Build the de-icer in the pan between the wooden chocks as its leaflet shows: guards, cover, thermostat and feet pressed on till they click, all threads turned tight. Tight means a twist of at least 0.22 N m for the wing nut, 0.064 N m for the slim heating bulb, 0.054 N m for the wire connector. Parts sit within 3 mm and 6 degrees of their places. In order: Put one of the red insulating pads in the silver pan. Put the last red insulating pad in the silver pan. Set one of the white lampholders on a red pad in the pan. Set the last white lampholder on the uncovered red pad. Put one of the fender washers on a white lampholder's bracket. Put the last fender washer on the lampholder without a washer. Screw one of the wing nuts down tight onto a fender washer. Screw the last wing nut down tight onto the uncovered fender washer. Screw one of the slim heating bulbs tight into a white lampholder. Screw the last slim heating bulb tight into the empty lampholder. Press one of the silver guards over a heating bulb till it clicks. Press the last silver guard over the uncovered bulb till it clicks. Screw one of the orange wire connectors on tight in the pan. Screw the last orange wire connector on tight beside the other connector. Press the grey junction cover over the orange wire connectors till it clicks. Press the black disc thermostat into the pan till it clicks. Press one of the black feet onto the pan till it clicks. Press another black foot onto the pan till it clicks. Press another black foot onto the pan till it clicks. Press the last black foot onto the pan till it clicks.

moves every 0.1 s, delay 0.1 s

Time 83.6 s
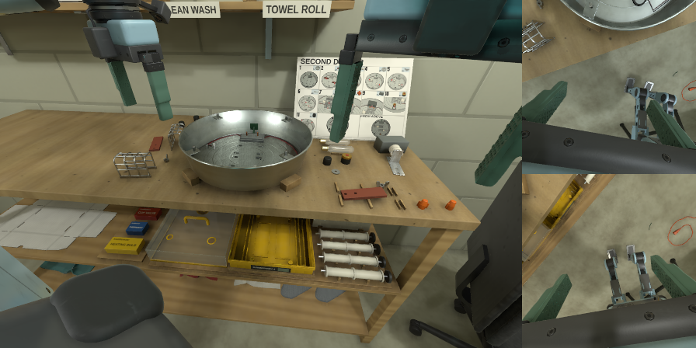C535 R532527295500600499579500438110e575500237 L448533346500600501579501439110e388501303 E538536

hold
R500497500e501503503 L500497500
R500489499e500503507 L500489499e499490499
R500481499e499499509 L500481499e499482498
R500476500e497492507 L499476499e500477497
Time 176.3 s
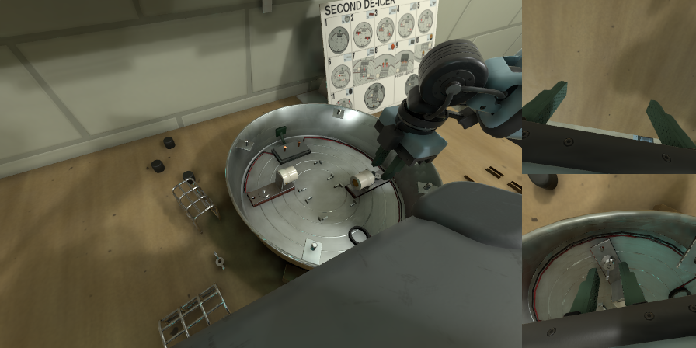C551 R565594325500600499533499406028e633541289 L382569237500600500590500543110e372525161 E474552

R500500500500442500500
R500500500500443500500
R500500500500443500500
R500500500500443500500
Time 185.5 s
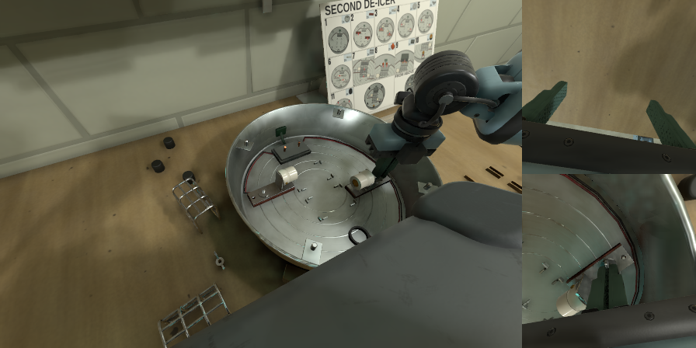C551 R565598325500600499600500493002e633541289 L382569237500600500590500543110e372525161 E474552

R500500500500558500500
R500500500500557500500
R500500500500558501500
R500500500500558501500
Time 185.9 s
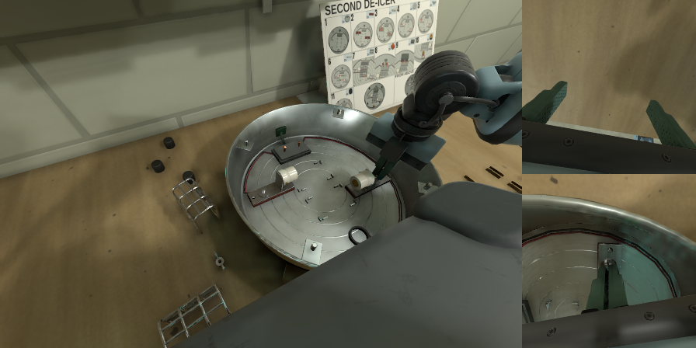C551 R565598325500600499558499419002e633541289 L382569237500600500590500543110e372525161 E474552

R500500500500557501500
R500500500500557501500
R500500500500558501500
R500500500500558501500
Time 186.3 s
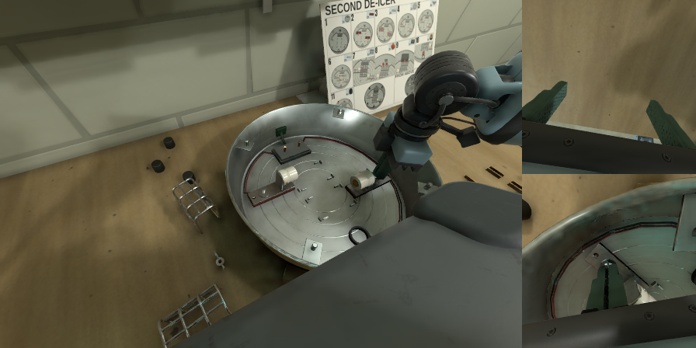C551 R566598325500600499474500403002e634541289 L382569237500600500590500543110e372525161 E474552

R500500500500557501500
R500500500500557501500
R500500500500558501500
R500500500500558500500
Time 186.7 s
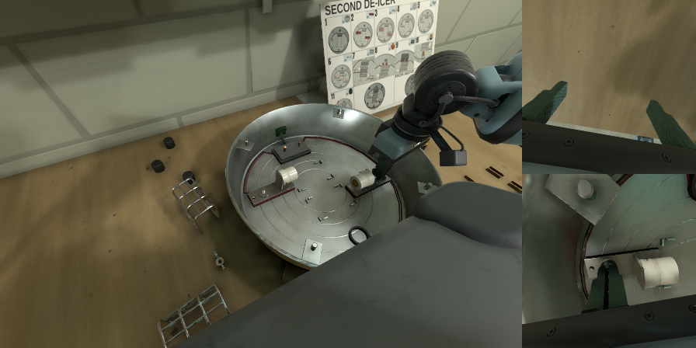C551 R566598325500600499409499458002e634541289 L382569237500600500590500543110e372525161 E474552

R500500500500558500500
R500500500500557500500
R500500500500557500500
R500500500500558500500
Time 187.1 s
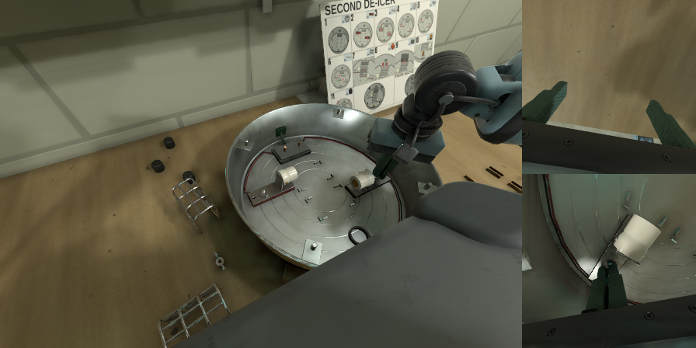C551 R565598325500600499410500544002e634541289 L382569237500600500590500543110e372525161 E474552

R500500500500558500500
R500500500500557500500
R500500500500557500500
R500500500500554500500
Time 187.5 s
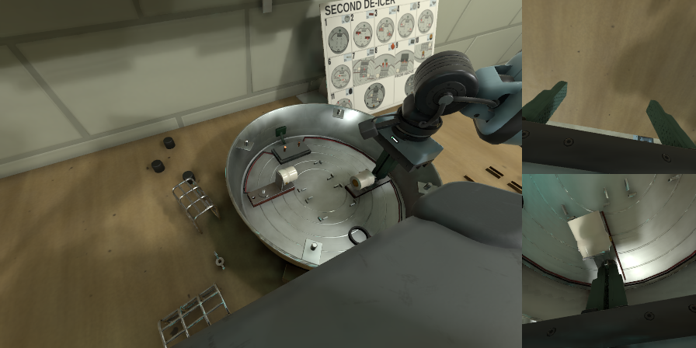C551 R566598325500600499487501599002e634541289 L382569237500600500590500543110e372525161 E474552

R500500500500533501500
R500500500500511501500
R500500500500502500500
hold
